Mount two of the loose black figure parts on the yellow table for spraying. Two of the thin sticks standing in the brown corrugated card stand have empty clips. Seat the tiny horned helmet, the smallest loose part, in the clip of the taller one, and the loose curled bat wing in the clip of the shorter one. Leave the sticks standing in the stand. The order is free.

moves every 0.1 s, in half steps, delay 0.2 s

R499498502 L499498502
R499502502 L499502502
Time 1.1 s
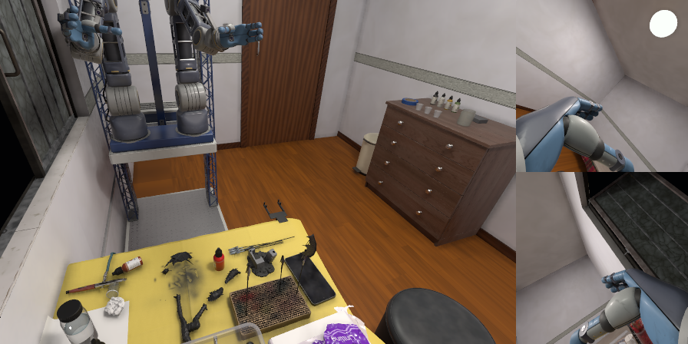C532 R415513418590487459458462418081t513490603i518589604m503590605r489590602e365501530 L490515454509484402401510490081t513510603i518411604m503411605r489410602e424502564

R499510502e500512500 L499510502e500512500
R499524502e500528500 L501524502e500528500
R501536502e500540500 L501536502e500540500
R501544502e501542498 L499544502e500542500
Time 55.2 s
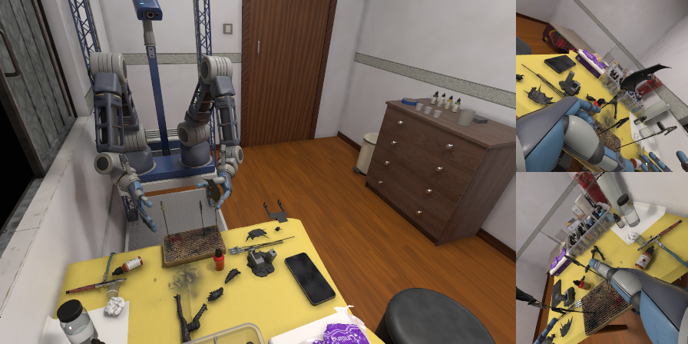C532 R436632414599514501493556417044t564555584i520606595m504616597r487614590e380551488 L468633426431508428431465563061t513511603i513411604m505463562r492467555e465555517

Rt468471500r501487505
hold
Rt493495498
Rt497498499
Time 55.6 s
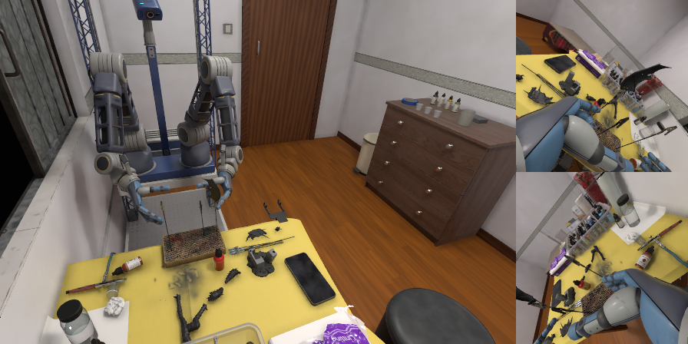C532 R436632414599514501493556417081t517492604i518590604m504590605r489592601e380551488 L468633426431508428431465563061t512511603i513411604m505463562r492467555e465555517

hold
hold
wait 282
Rt500506501i500495501m500496500r500495500 L504498501503502495500t500496501i500503501
Rt500517501i500484501m500487500r500487500 L510500499506504490500t501490500i500510499
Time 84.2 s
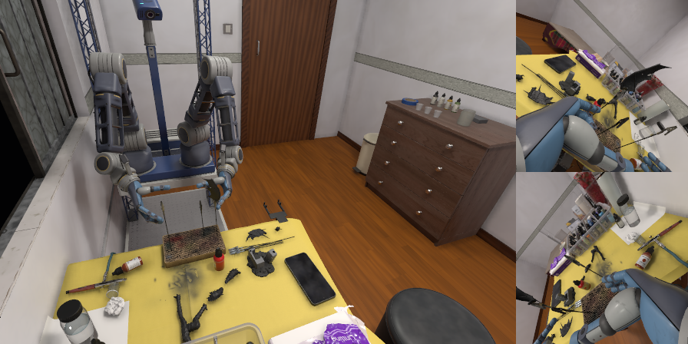C532 R436632414599514501493556417081t513489603i518590604m504590605r489590602e380551488 L468633426431508428431465563061t512511603i513411604m505463562r492467555e465555517

Rt500517501r500487500 L516502500508506483500t501485494i500511496
Rt500514500i500488500m499487500r500487500 L521504501509508479500t500484488i500513489
Rt500513500i500488500m499488500r500487500 L525504500512510476500t500488488i500511488
Rt500513500i500487500m500488500r500487500 L531506498515510471500t500495497i500503498
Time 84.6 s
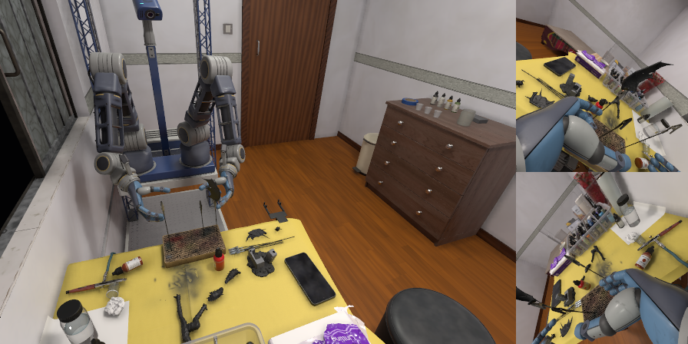C532 R436632414599514501493556417063t513502604i518577605m504580605r489580602e380551488 L470634426430516431430468564047t513502603i513421604m505463562r492467555e464554518

Rt500506500i500488500m500488500r500488500 L532508497516512469500t500497500i500504499m500500498r500500499
Rt500504500i500495500m500493500r500495500 L531508498518512468500t500499499i500499500m500500501r500499500
Rt500502500i500497500m500495500r500495500 L531508498518512468500t500499498i500503497m500500499
Rm500497500 L531506498516512467500t500497499i500504498m500500498r500500498
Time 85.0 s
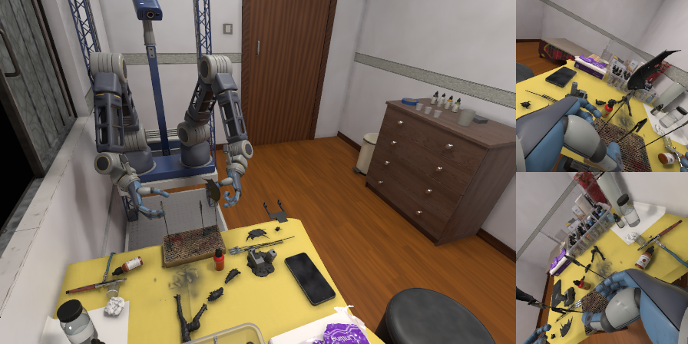C532 R436632414599514501493556417036t513516604i518563605m503566605r489565602e380551488 L476636425430537439430476567032t513491594i513429596m505463562r492467555e464554518

Rt500499500m500500501 L531508498516512469500t500496500i500505499
Rt500508499i500494499m500497500 L531508498516512469500t500501499i500500498m500500501r500500501
Rt500502500i499500500m500499500 L530508496516512469500t500502499i500497499r500500502
Rt500510498i500495499m500496499 L528508497516512469500t500502498i500498498
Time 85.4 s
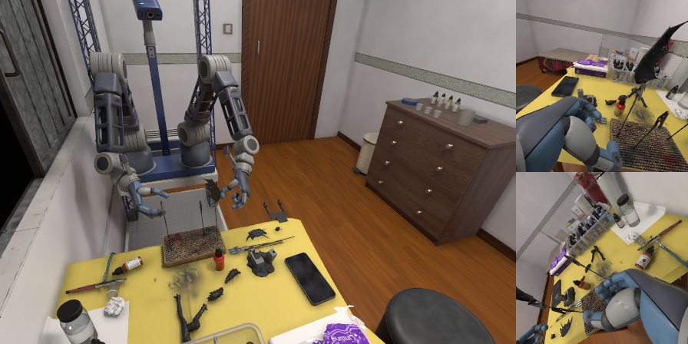C532 R436632414599514501493556417031t513517604i518560605m503561605r489560602e380551488 L483639425437560452431484571027t513488593i513434593m505463560r492466554e463554517

Rt500498501i500503501m500499500 L529508498516512469500
Rm500501500 L529508498518514468500
Rm500501500 L528508497518514468500
Rt500498500i500501500m500501500 L528510497516512469500
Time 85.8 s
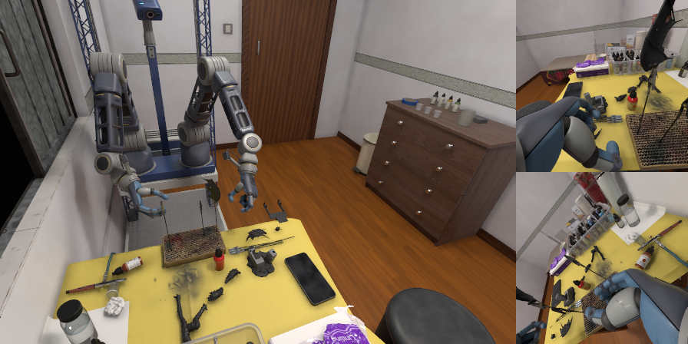C532 R436632414599514501493556417021t513523603i518556605m503558605r489560602e380551488 L490642424450579466435491575029t513489591i513432591m505463562r492466556e462555515

L528510497516512467500
L528510497516512467500
L526510497516512469500
L527510499516512469500
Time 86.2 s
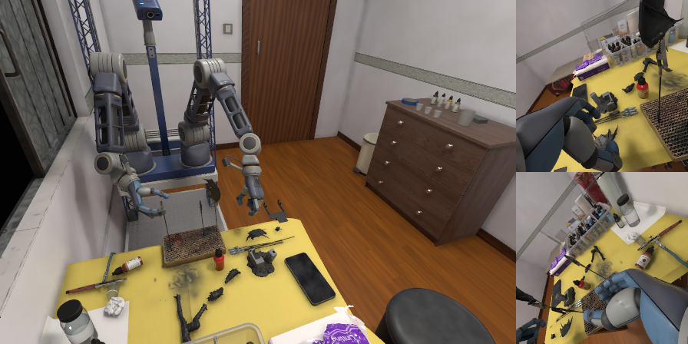C532 R436632414599514501493556417028t513519605i518559606m503560605r489560602e380551488 L498645424468593481441496581029t513489591i513433591m505463562r492466556e459556510

L529510498516512469500
L528514497516512469500
L522528498514510474500
L517540502509508481500
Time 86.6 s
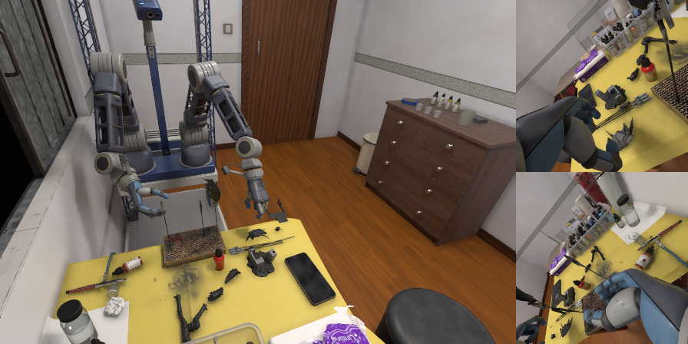C532 R436632414599514501493556417028t513519604i518559605m503560605r489560602e380551488 L505648423490599494448500586029t513489591i513433591m505463562r492466556e455558503

L511542503506504490500
L505536503
L501520502
hold
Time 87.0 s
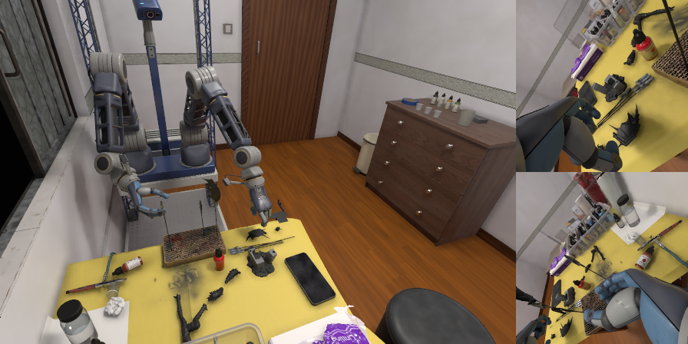C532 R436632414599514501493556417028t513519604i518559605m503560605r489560602e380551488 L509655423504600502454500589029t513489591i513433591m505463562r492466556e455562498

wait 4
R501498502
hold
hold
hold
L500508500
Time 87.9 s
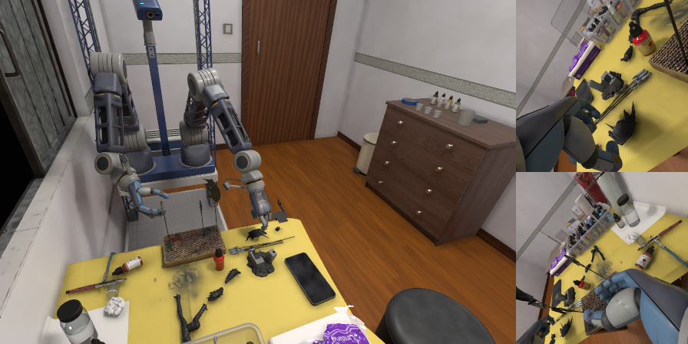C532 R436632414599514501493556417028t513519604i518559605m503560605r489560602e380551488 L509658423504600502454500589029t513489591i513433591m505463562r492466556e457563497

L500520500500498500500
L501534502
L501540502
L501534502
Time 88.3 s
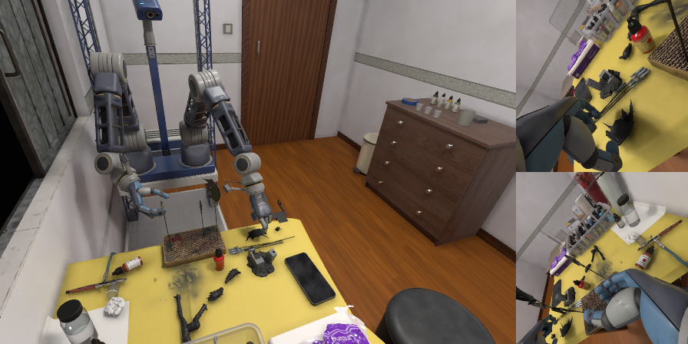C532 R436632414599514501493556417028t513519604i518559605m503560605r489560602e380551488 L509661423504600502453500588029t513489591i513433591m505463562r492466556e458564497

L501524502
L501514502
L501508502499500498500
hold
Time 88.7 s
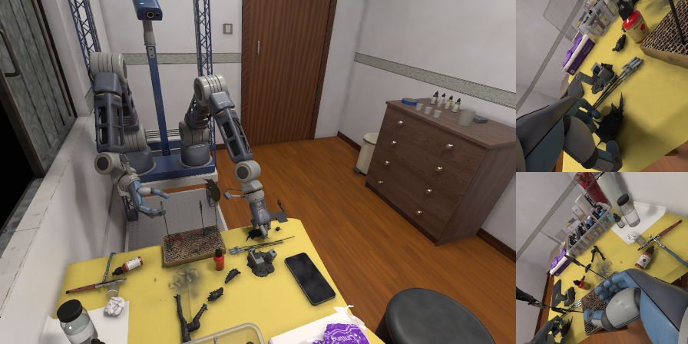C532 R436632414599514501493556417028t513519604i518559605m503560605r489560602e380551488 L510668423504600503453500588029t513489591i513433591m505463562r492466556e462567495

hold
Lt501496500i501505501
Lt501495500
hold
Lt500497500i500505500
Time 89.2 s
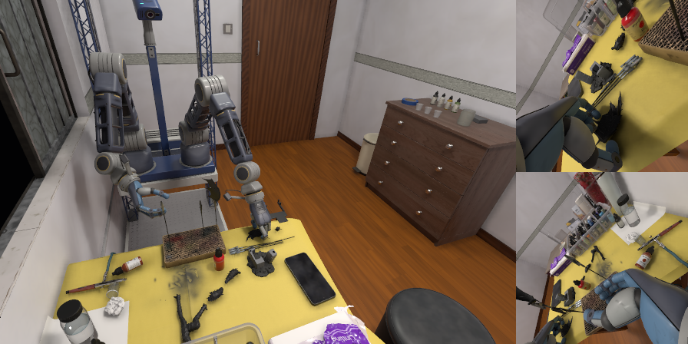C532 R436632414599514501493556417028t513519604i518559605m503560605r489560602e380551488 L510669423505600502453500588026t513488591i513434591m505463562r492466556e463567495

Lt500498500i500505500
Li500505500
Lt500502500i500501500
Lt500499499i501503499m500500499r500500499
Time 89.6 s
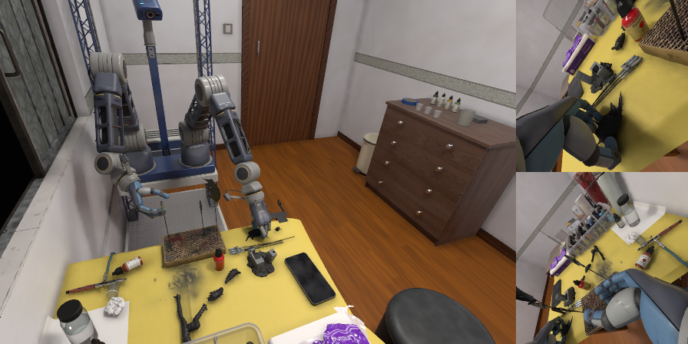C532 R436632414599514501493556417028t513519604i518559605m503560605r489560602e380551488 L510669423505600502453501588020t513484591i514439592m505463562r492466556e463567495

Lt500498499m500500497r500500497
Lt500495499i500504499
Li500504499m500500497
Li500505499m500500497r500500498
Lr500500498
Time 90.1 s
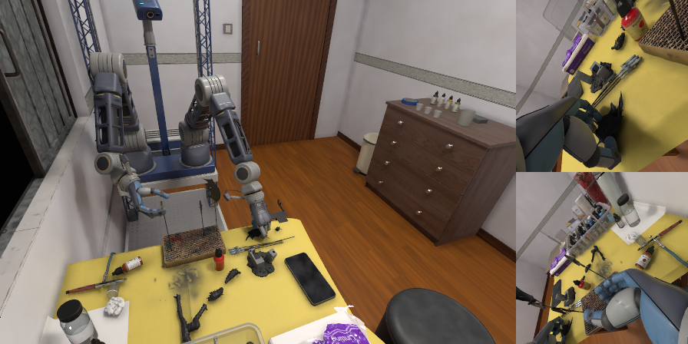C532 R436632414599514501493556417028t513519604i518559605m503560605r489560602e380551488 L510669423505600502453500588019t513483590i514440591m505463559r492466553e463567495

Lm500500497r500500498
R502498501496498499500 L500496500
R504500501493494496500 L500490500r500499498
R507502502488490493500 L498484501
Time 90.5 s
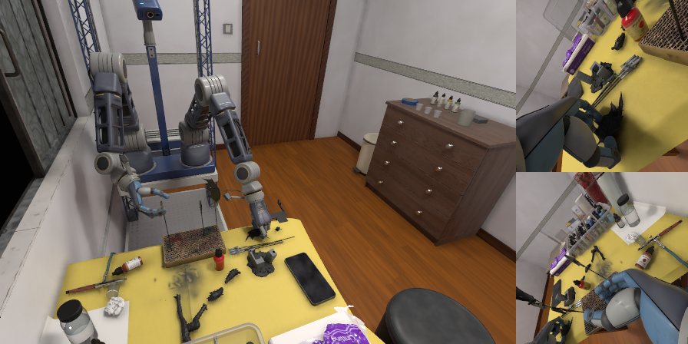C532 R436632414599514501493555417028t513519604i518559605m503560605r489560602e380551488 L510669423505600502453500588019t513483591i514440591m505463556r492466551e463567495

R507502504483488492500 L498476501
R511504503478484489500 L499462502498500501500
R513504503474480488500 L497450505495498503500
R515504502474480486500 L490446515486494510500
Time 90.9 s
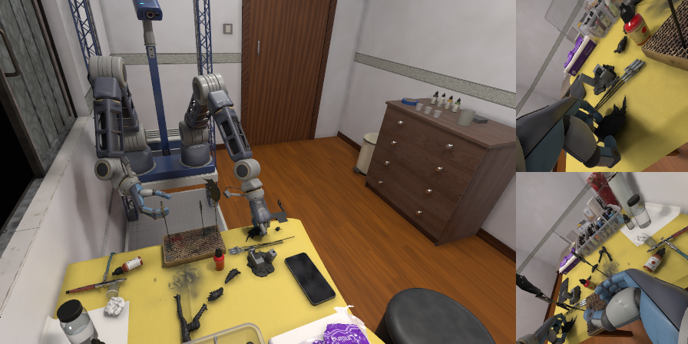C532 R438632414599510507502546411028t513519604i518559605m503560605r489560602e381553485 L510665423505600502453500588018t514483591i514441591m505463555r492465549e461566496

R515504502475480486500 L481448522475492515500t500497499i501505499m500499498r500499498
R513504503476482488500 L480458524473490516500
R511504503478484489500 L481468522475490515500
R511504503481484491500 L478472518477492515500
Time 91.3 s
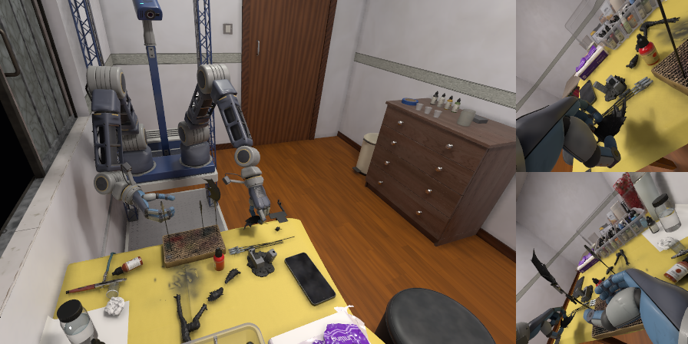C532 R441634415598503521519528406028t513519604i518559605m503560605r489560602e382559476 L507655426497599489448508585018t514482591i514441592m505463554r492465548e463560506

R513504503479484491500 L476470517476492517500
R515502502478482489500 L471468514474492517500
R526502497481484491500 L466464513470490519500
R537502492483488492500 L460462513468490519500
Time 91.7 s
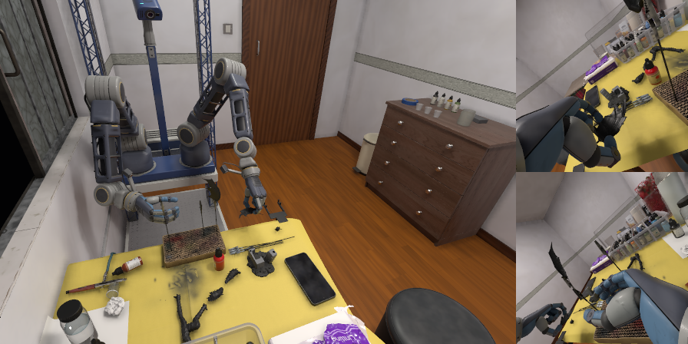C532 R444635415595501533532511406028t513519604i518559605m503560605r489560602e383565468 L502649429487595472441515579018t514482591i514440592m505462553r492464547e477558524

R539500491 L455460508468490519500
R531498492498498499500 L449458503468490519500
R517498495 L444458499468490519500
L441458495468490519500
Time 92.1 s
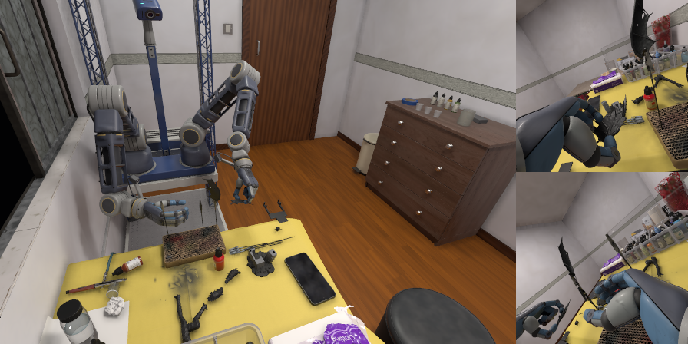C532 R451635414592500540540500408028t513519604i518559605m503560605r489560602e386571463 L493640431478584450432524570018t514482591i514440592m505462553r492464547e490565541

L435458491468490519500
L430458488468490519500
L427458484468490521500
L424456481468490521500
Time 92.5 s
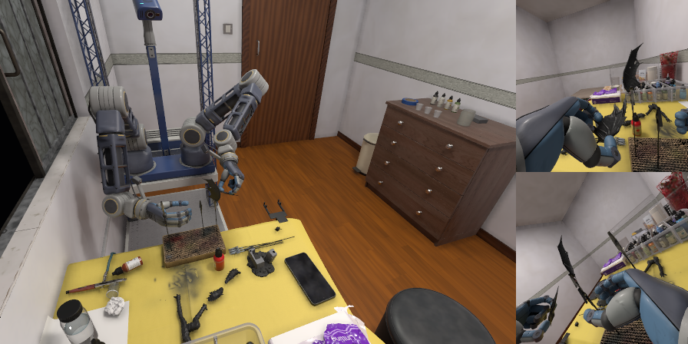C532 R453635413592500540540500408028t513519604i518559605m503560605r489560602e387572463 L479631429472566430423529558018t514482591i514440592m505462553r492464547e500574546

L421456478468490519500e514534430
L422458473469490517500e506532415
L440470462475490515500e499530413
L465484454482492511500e494528423
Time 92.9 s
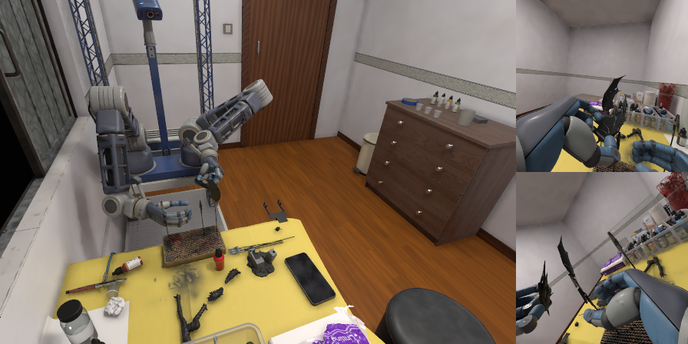C532 R453635413592500540540500408028t513519604i518559605m503560605r489560602e387571463 L463621424469543415415528545018t514482591i514440592m505462553r492464547e504581536

L490494455e497522449
L503500466496500501500
L505502482
R500498500 L503502495
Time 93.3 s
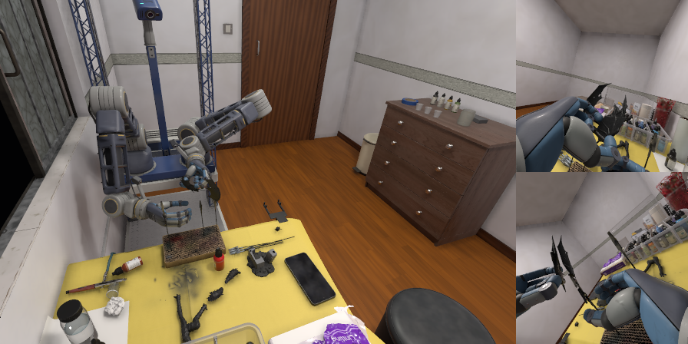C532 R453635413592500540540500408028t513519604i518559605m503560605r489560602e387572463 L457618414471531410411527538018t514482591i514440592m505462553r492464547e504587521

hold
R501498502
L499498502
hold
R504498501500498500500
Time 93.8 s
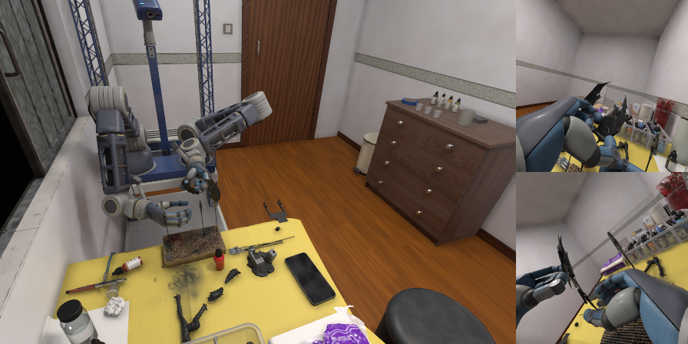C532 R453635413592500540540500408028t513519604i518559605m503560605r489560602e387572463 L457618413471531410412527538018t514482591i514440592m505462553r492464547e504588519

R514498496499492498500 L501502502500498500500
R526498495499490498500 L501506502502496499500
R533498499 L501506502502496499500
R534496501498498501500 L501506502499496498500
R526498503 L501506502499496498500
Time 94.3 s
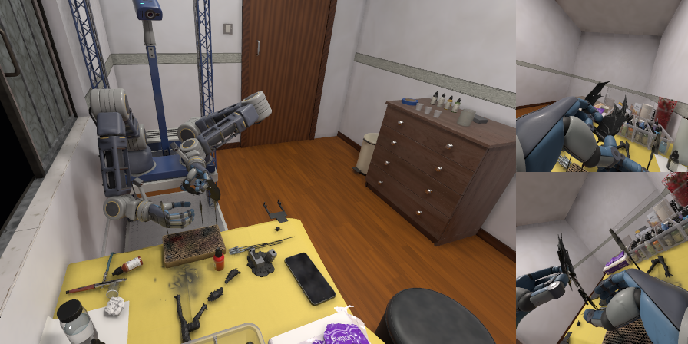C532 R456635412590499544544500410028t513519604i518559605m503560605r489560602e388573462 L458619413472531409411527537018t514482591i514440592m505462553r492464547e503588518

R518498504 L500504500
R511498503 L500502500500498500500
R507498502
L499498502
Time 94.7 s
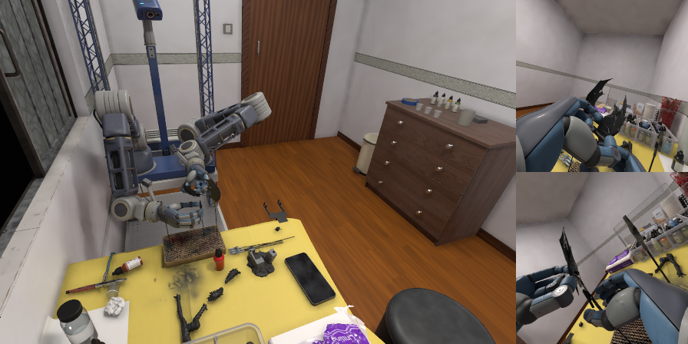C532 R462635413589500545545499411028t513519604i518559605m503560605r489560602e391574462 L458621413474532409410528535018t514482591i514440592m505462553r492464547e503589517

hold
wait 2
Rt500505500i500494500m500495500r500496500
hold
Ri500494500r500496500
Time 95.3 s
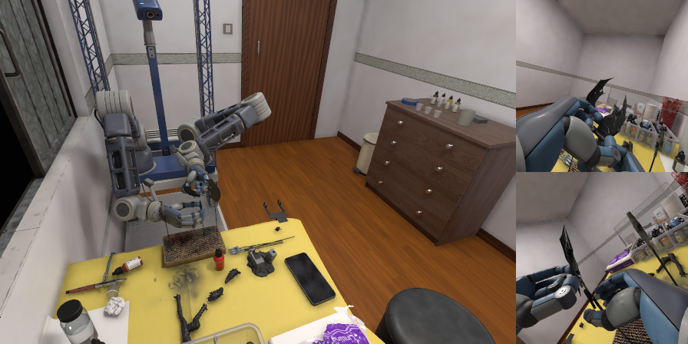C532 R463635413589500545545499411028t513519604i518559605m503560605r489560602e391574462 L458621413475532409410527534018t514482591i514440592m505462553r492464547e503589517

Rt500504500i500494500m500495500r500496500
Rt500504500i500494500m500495500r500496500
Ri500494500m500495500r500496500
Rt500504500i500494500m500495500r500496500
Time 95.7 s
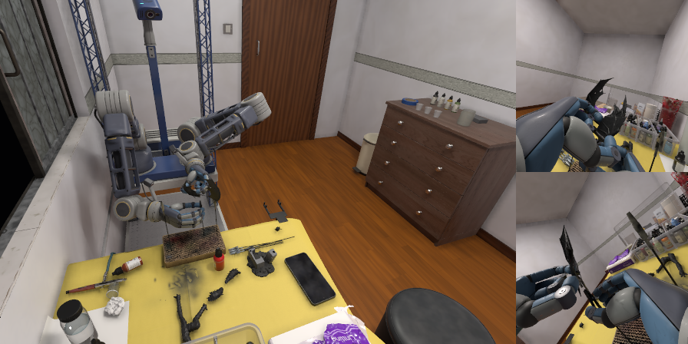C532 R463635413589500545545499411015t513525604i518552606m503553605r489555602e391574462 L458621413475532409410527534018t514482591i514440592m505462553r492464547e503589517

Rt500504500i500493500m500495500r500496500
Rt500499500i500499499m500495500r500495500
Rm500495500r500495500
Rt500503499i499497499m500499500r500493500
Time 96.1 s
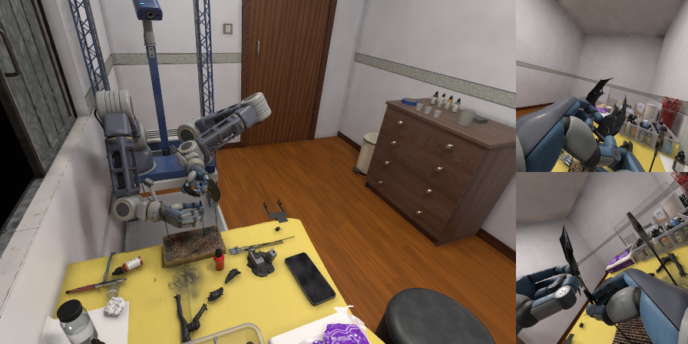C532 R463635413589500545545499411009t513527605i518548607m503548605r489550602e391574462 L458621413475532409410527534018t514482591i514440592m505462553r492464547e503589517

Rt500511497i499492498m500500499r500492500
Rt501517495i499489497m500498498
Rt501520493i499487495m500496497r501495499
hold
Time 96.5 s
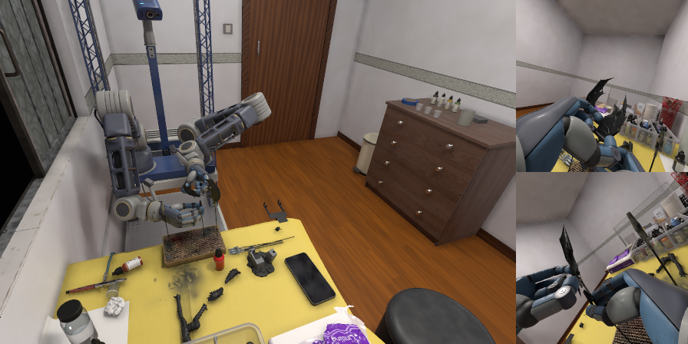C532 R463635413589500545545499411007t513526605i518547606m503546605r489543602e391574462 L458621413475532409410527534018t514482591i514440592m505462553r492464547e503589517

Rt503513496i499490496m500499499
Rt503510497i500491497m501500500
hold
hold
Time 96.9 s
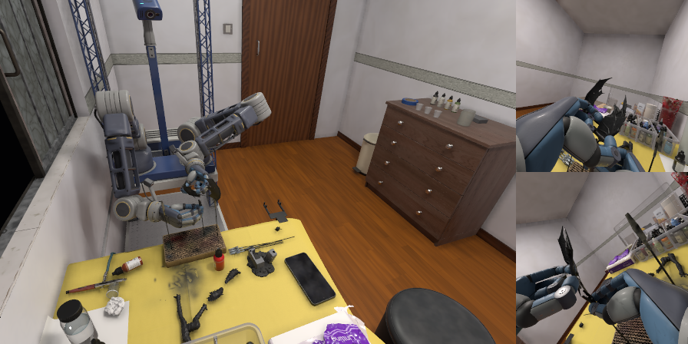C532 R463635413589500545545499411001t511531604i517544606m503544604r490541602e391574462 L458621413475532409410527534018t514482591i514440592m505462553r492464547e503589517

Rm500499500 L498502501499496498500
L496506501498492494500
L495506503498490494500
L495504503499492496500
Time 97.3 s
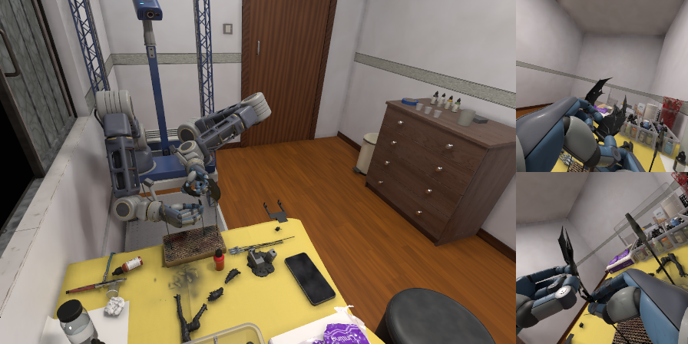C532 R463635413589500545545499411001t512530604i519544606m504544604r490540602e391574462 L458622412477532408410528532018t514482591i514440592m505462553r492464547e502589515

L499504502
L498506501
L500506500
L501504502
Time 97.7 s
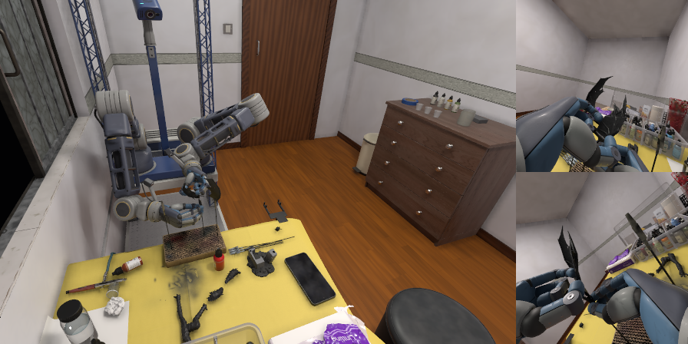C532 R463635413589500545545499411001t512530604i519544606m504544604r490540602e391574462 L458623413482532407409531528018t514482591i514440592m505462553r492464547e501589512

L501504502
Rt503511497r500499499 L500504500
L500502500
L501502502
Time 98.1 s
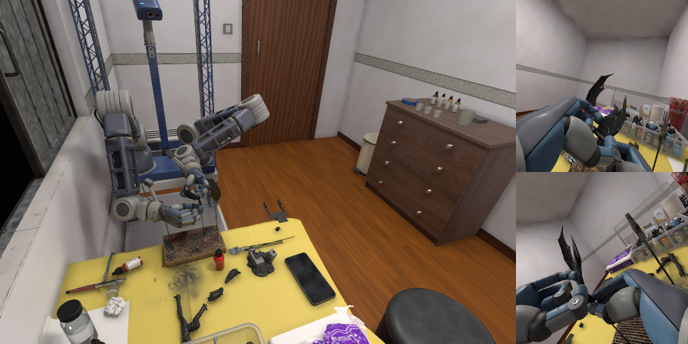C532 R463635413589500545545499411001t512530604i519544606m504544604r490540602e391574462 L458624413482532407409531528018t514482591i514440592m505462553r492464547e501590512

L499502502
hold
hold
hold
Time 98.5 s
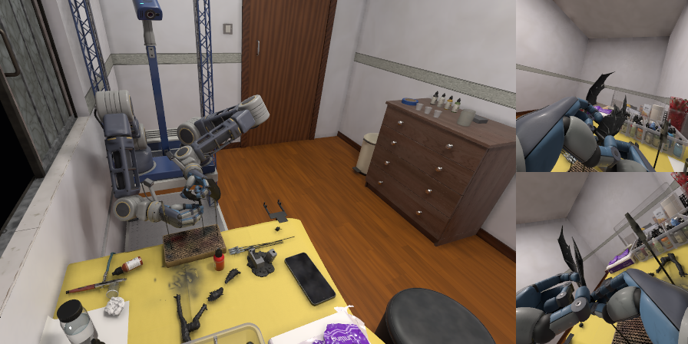C532 R463635413589500545545499411001t512530604i519544606m504544604r490540602e391574462 L458625412482532407409531528018t514482591i514440592m505462553r492464547e501590511

Rt502505498i499496498r500499500
Rt501500500i500499500r500499500
Rt500498500i500502500m500502500r500502500
Rt500497500i500504500m500505500r500504500
Rt500492499i501512499m500512500r500516500
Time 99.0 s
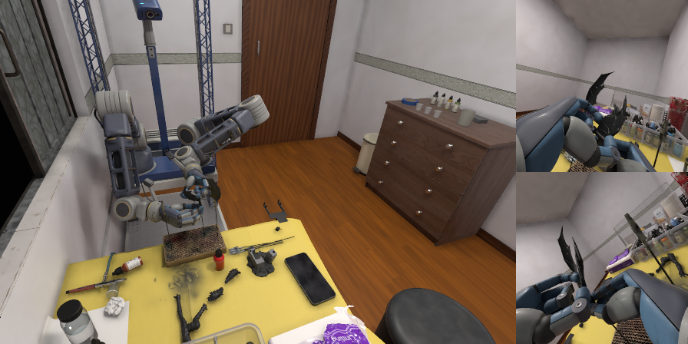C532 R462635413589500545545499411006t513527605i519546607m504544604r490540602e391574462 L458625412482532407409531528018t513482591i514440592m505462553r492464547e501590511

Rt500489499i501518498m500514501r500518501
Rt500489499i499515498r500512500
Rt500497500i499507499r500508500
Rt500502500
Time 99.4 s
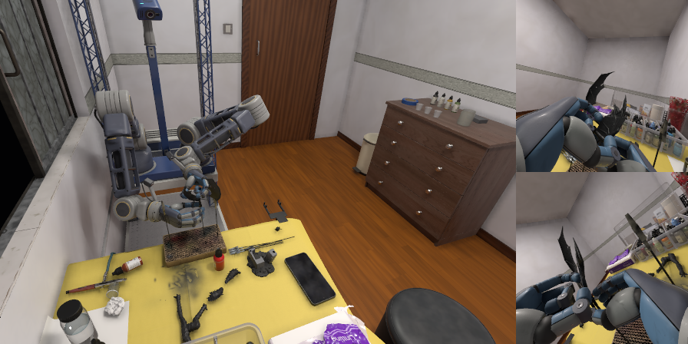C532 R463635413589500545545499411025t513519604i519557606m504556604r490555602e391574462 L458625412482532407409531528018t513482591i514440592m505462553r492464547e501590511

Ri499498500
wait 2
Lt500498499i500504498
Lt500502500i500500499m500501503r500501503
Lt500506500i499494499m500500505r500502506
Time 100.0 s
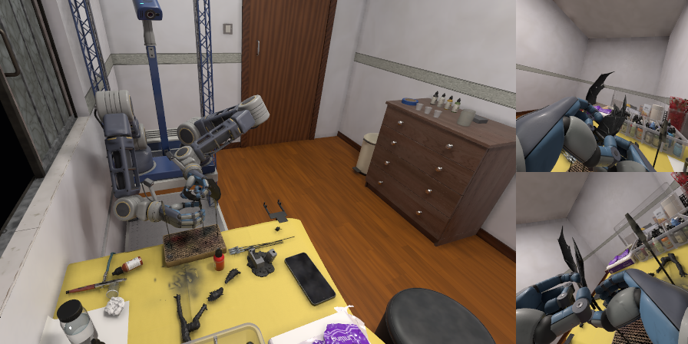C532 R463635413589500545545499411028t513519604i517560605m504559605r489560602e391574462 L458625412482532407409531528018t513482591i514440592m505462553r492464547e501590511

Lt499507501i499492500m500502507r500501505
Lt499505500i499492500m500501506r500501505
Li499496500m500500504r500500504
hold
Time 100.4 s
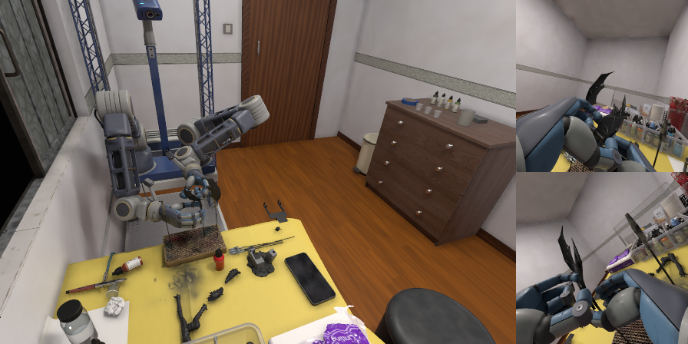C532 R463635413589500545545499411028t513519604i517560605m504559605r489560602e391574462 L458625412482532407409531528025t513487591i514436591m505463558r492466552e501590511

Lr500500501
Lm500500501
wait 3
L500496508
L504492522
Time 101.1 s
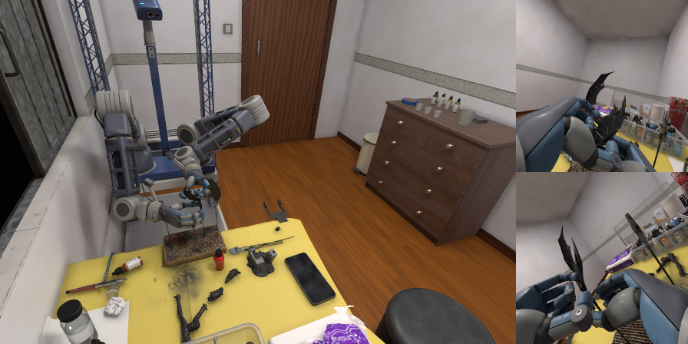C532 R463635413589500545545499411028t513519604i517560605m504559605r489560602e391574462 L458625412482532407409531528029t512489591i513432591m505463563r492466555e501590511

R492498502 L509486539
R479498499 L511480555501500498500e512480553
R463498500 L520486552509502494500
R447498504 L535498536522504488500
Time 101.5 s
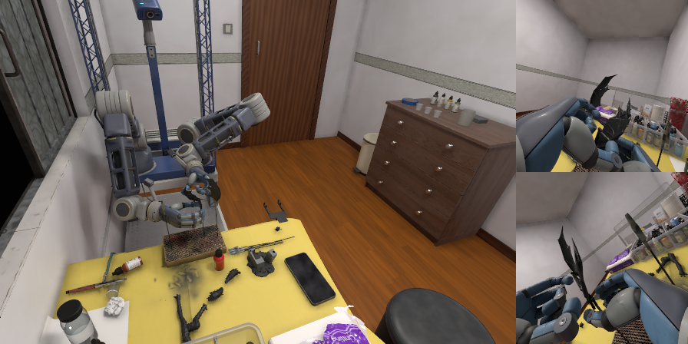C532 R462635413589500545545499411028t513519604i517560605m504559605r489560602e391574462 L459624417482532407409531528029t512489591i513432591m505464563r492466555e502588515

R430498511 L542508518529506484500
R415498515e469486502 L543514507530506481500
R409490510e467484507 L544516501532506481500
R413476501500504500500 L541516499532506481500
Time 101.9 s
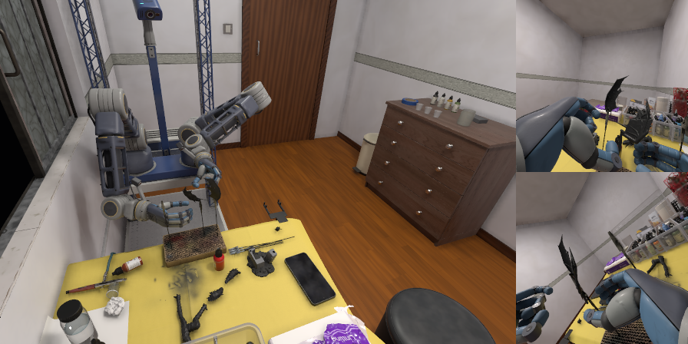C532 R451635413590500545545499410028t513519604i517560605m504559605r489560602e386572462 L466624425483545413413534535029t512489591i513432591m505464563r492466555e502580530

R428456486500508500500 L541516499531506483500e474466517
R450434470500512500500 L541516497531506483500e471466508
R466422459500516500500 L543518497532506481500e465464499
R473418455502516499500 L541518497532506481500e461464492
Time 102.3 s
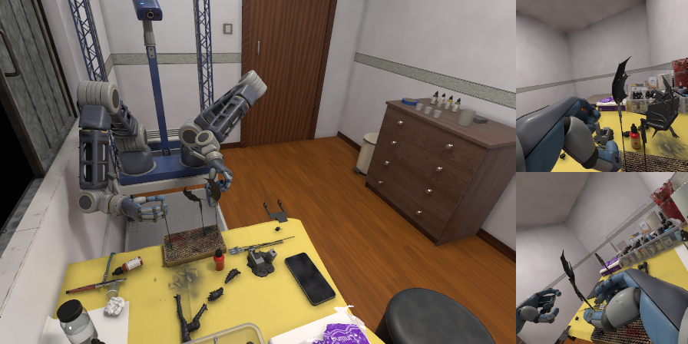C532 R433630413591500542542500409028t513519604i517560605m504559605r489560602e379568465 L475628425487566426420536547029t512489591i513432591m505464563r492466555e497572536

R473418455500516500500 L541518499530506481500
R473418455500518500500 L541518499530506481500
R474424459500516500500 L539518498532504481500
R478436466500512500500 L539518498532504481500
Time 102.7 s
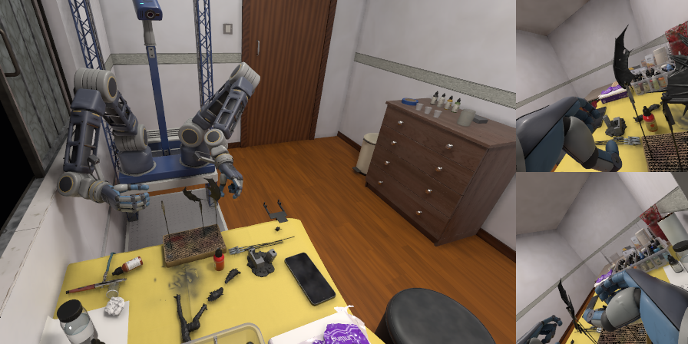C532 R427613403595500531531500405028t513519604i517560605m504559605r489560602e375560473 L485634424494583445427535559029t512489591i513432591m505464563r492466555e489565535

R483450474500510500500 L541518497530506481500
R487462481499508498500 L541518497530506481500e481496468
R492476488499506498500 L541518497532506481500
R497488497 L541520497532506481500
